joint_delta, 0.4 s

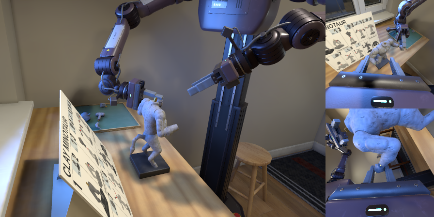R joints 55 38 -100 62 -46 72 101, 390 -100 204, -36 92 -15, -8 -19 -98, 29. L joints 45 64 -67 113 -35 3 -125, 469 85 315, 28 -74 -62, -94 -35 0, 59. Torso joints 946. Base. Camera 1006 368 474, -76 -55 -36, -61 79 8

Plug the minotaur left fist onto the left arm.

R501497497494501505499472 L500500500501500500500500 B500500500
